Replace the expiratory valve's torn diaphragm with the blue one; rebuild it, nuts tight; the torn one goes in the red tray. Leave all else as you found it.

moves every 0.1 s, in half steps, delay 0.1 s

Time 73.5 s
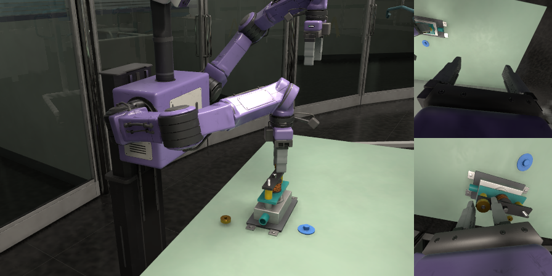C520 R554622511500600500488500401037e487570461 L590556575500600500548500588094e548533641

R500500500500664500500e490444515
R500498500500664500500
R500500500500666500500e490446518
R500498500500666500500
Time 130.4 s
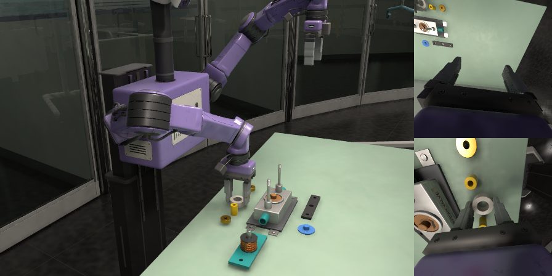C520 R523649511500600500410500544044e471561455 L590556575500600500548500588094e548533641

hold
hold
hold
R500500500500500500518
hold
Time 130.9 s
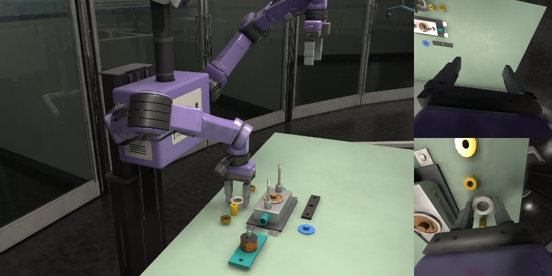C520 R523650511500600500410500544045e471561455 L590556575500600500548500588094e548533641

hold
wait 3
R503472497
R509444495500500500481
R532412484e480468505
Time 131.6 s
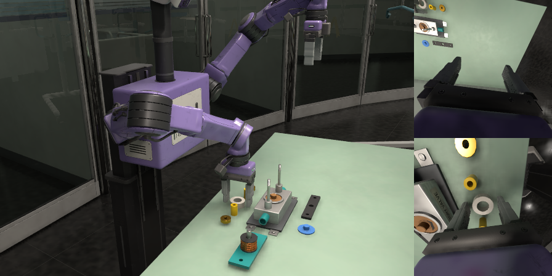C520 R523649511500600500410500544062e471561455 L590556575500600500548500588094e548533641

R555402473e488466511
R589418458e512482513
R612446447e536498518
R618482444e550514519
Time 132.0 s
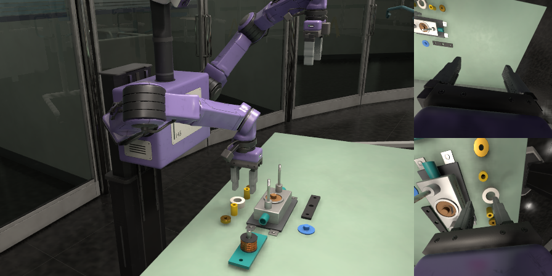C520 R529636508500600500410500544043e469556456 L590556575500600500548500588094e548533641

R608508448e555524517
R575524463
R543530479
R517526492
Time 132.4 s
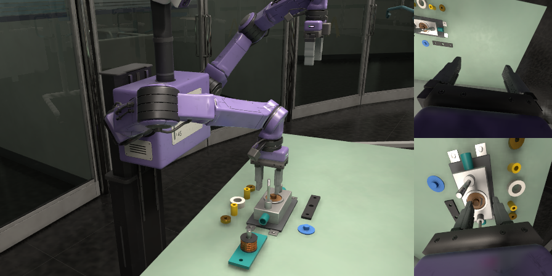C520 R546635500499600501410499544043e476558458 L590556575500600500548500588094e548533641

hold
hold
R500502500499500499490
R500502500
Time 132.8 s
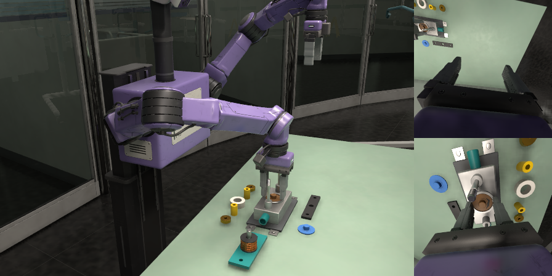C520 R548638499500600500410500544043e478560459 L590556575500600500548500588094e548533641

hold
hold
hold
hold
R500500500500500500477
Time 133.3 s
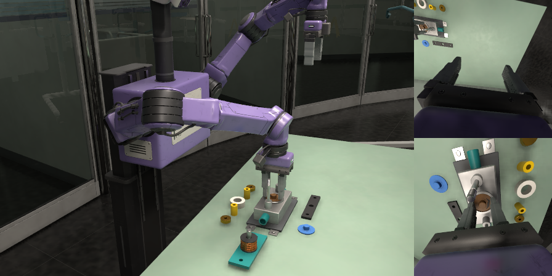C520 R548638499500600500410500544033e478560459 L590556575500600500548500588094e548533641

hold
hold
hold
R500488500
R499464499
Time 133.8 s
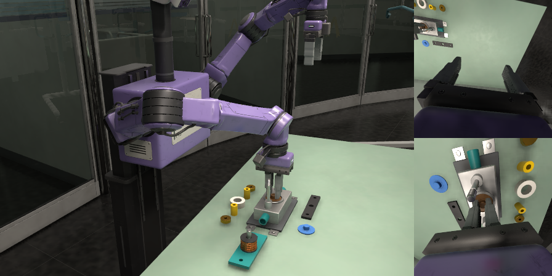C520 R548638499500600500410500544014e478560459 L590556575500600500548500588094e548533641

R500430500
R500394500e478458509
R499380499e477456511
R496388496
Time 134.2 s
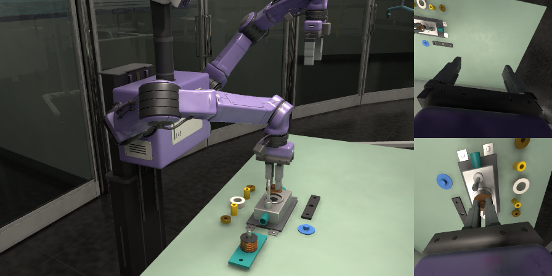C520 R548626499501600500410501544014e475555460 L590556575500600500548500588094e548533641

R487414474
R474442443
R461464405
R447480377e414524452
